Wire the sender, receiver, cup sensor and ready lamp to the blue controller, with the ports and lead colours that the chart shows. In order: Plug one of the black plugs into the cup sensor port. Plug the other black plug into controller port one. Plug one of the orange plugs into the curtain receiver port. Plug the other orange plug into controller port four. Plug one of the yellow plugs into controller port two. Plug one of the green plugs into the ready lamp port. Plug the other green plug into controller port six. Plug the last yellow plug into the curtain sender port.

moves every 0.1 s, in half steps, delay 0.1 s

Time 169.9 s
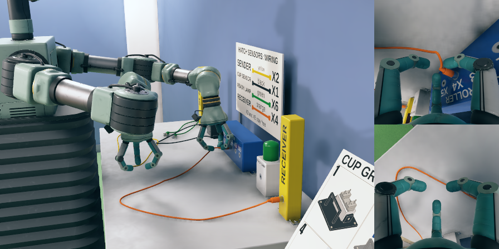C516 R460615547500600501576500565038t500472632i523513633m477513632e467555477 L521621598512598482529514595032t500524633i520488633m480488633e456558651

R531440456499500486500t500504499i496498498m503498498 L436454530502508498500
R555434428498500474500t500503500i499500500m501500500 L414448552507520492500
R571438407499500462500t500502499i497498499m503499499 L399450569511532485500
R586452386495500458500t500500501i501500501m500500501 L396460585518544475500
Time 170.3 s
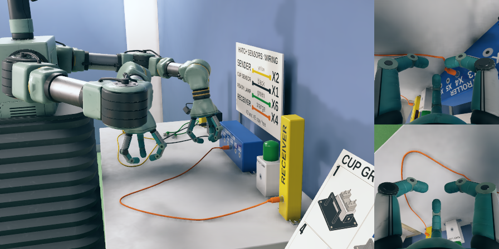C516 R468606537512599500575491565033t500475632i521512632m479512632e460549467 L509614605514598484538510592033t500524633i521488633m479487633e452554666

R595462376493500457500 L400468591522554467500
R599472370486502463500 L407478596531560462500
R601478371484502467500 L411486596537564460500
R592484382486502473500 L417492595543566463500
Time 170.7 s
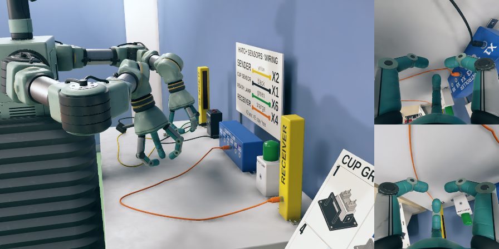C516 R485600516533594495572478566034t500475633i521512633m479512632e444548452 L494610621531595491565486575033t500524633i521488633m479487633e441549687

R581486395489502479500 L419494595546568469500
R559490424493500485500 L423496595550570479500
R537492450 L423496597549570489500
R518494477 L425498599548570501500
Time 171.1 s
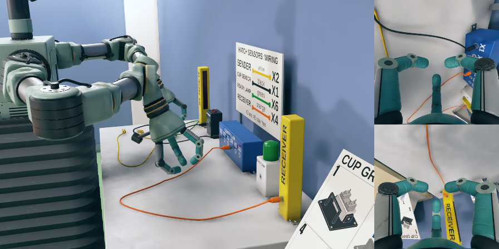C516 R496599501541591490570475567034t500475633i521512633m479512632e436547447 L484609635543590500582461542033t500524633i521488633m479487633e433543697

L427498601545572511500
L429500601541572523500
L431502602532572530500
L433504602523572538500
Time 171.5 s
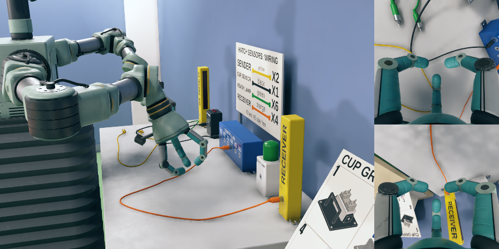C516 R497598499542590490570475567034t500475633i521512633m479512632e434547446 L471609654537593506593464490033t500524633i521488633m479487633e417534709

L433506602515572541500
L433506602507572543500
L431510604501572540500e420482531
L431514608498568534500e416502530
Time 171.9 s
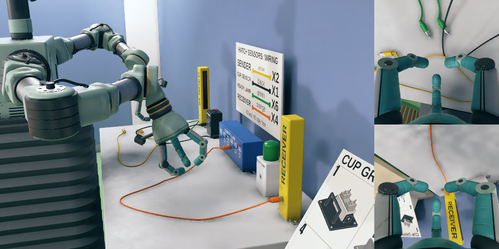C516 R497598500542590490570475567034t500475633i521512633m479512632e434547446 L459611671516599502586487451033t500524633i521488633m479487633e402531717

L428520609496562528500e416518528
L431528602497548518500e416532526
L438534586499534512500e428540521
L454532561502520506500
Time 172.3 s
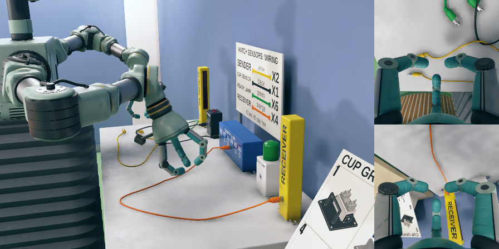C516 R497598500542590490570475567034t500475633i521512633m479512632e434548446 L448616688503600497569495428033t500524633i521488633m479487633e387535722

L471524536502510502500
L487512517
hold
hold
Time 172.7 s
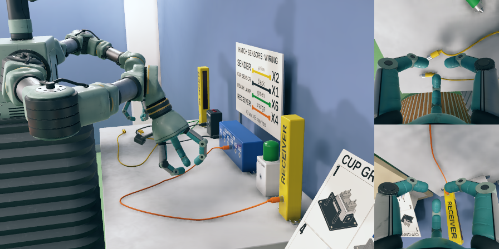C516 R497598500542590490570475567034t500475633i521512633m479512632e434547446 L445619693502600497566496425033t500524633i521488633m479487633e383538723

hold
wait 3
R498498498 L500498498
hold
hold
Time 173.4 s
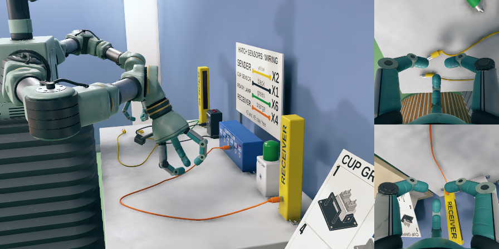C516 R497598500542590490570475567034t500475633i521512633m479512632e434547446 L445619693502600497566497425033t500524633i521488633m479487633e383537723

hold
L505510492
L509524487
L515540483
L515548483
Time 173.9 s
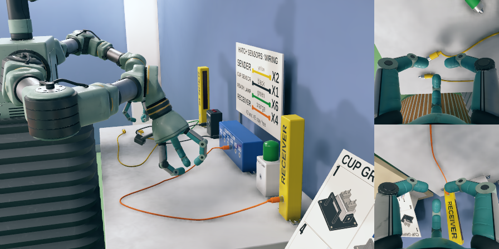C516 R497598500542590490570475567034t500475633i521512633m479512632e434547446 L446621691502600497566497425033t500524633i521488633m479487633e386538722

L513548487500502500500
L507542492
L502534496
L498528498
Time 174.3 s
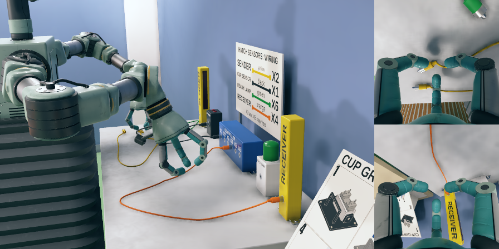C516 R497599500542590490570475567034t500475633i521512633m479512632e434547446 L448629689502600497565497424033t500524633i521488633m479487633e391541721

L498520500
L498512500
L498506500
hold
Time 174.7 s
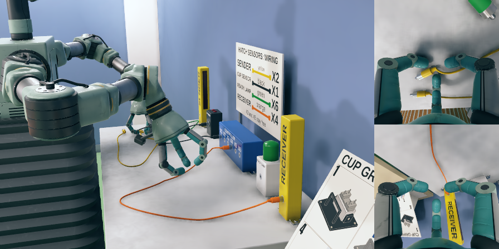C516 R497598500542590490570475567034t500475633i521512633m479512632e434547446 L448633689502600497565497424033t500524633i521488633m479487633e392542721

hold
Lt500495500i497502500m503502500
Lt500487500i490506500m510506500
hold
Lt500499500i498501500m502502500
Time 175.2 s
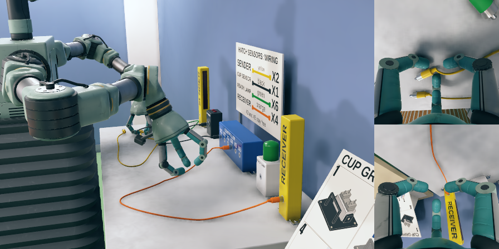C516 R497599499542590490570475567034t500475633i521512633m479512632e434547446 L448633689502600497565497424020t500516633i516491632m484490632e392543721

Lt500498497i495503496m505503496
Lt500492494i488507491m512507491
Lt500485490i481510485m519511485
Lt500488492i483509487m517509487
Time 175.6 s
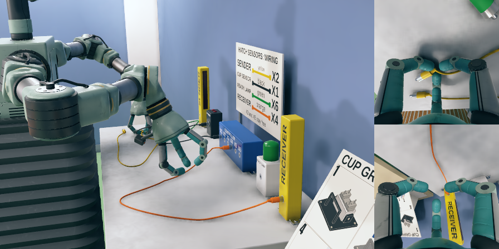C516 R497599500542590490570475567034t500475633i521512633m479512632e434547446 L448634689502600497565497424004t500509629i510496629m490496629e392543721

Lt500492496i486506491m513506492
Lt500496499i490503495m509503496
L498496500t500500501i495501499m504500500
L498490500t500499500
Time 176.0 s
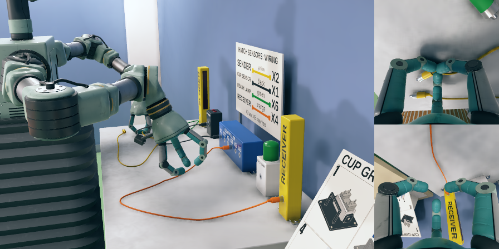C516 R497599499542590490570475567034t500475633i521512633m479512632e434547446 L448633689502600497565497424002t500508629i509497630m491497629e392543721

L498484500t500499500i495501499m504500499
L498476500t500499500i496500499m504500499
L498470500t500500501i497500499m502499500
L498464500i497500499m502499500
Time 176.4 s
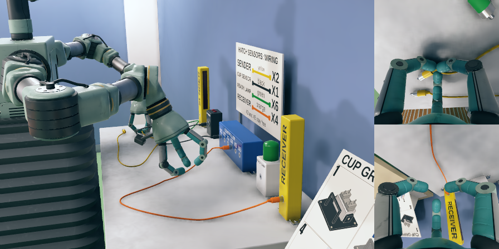C516 R497599500542590490570475567034t500475633i521512633m479512632e434547446 L448631689502600497565497424004t500509631i510496631m490497631e391542721

L498462500t500501501i500499501m500498501
L498462500
L498466500
L498476500
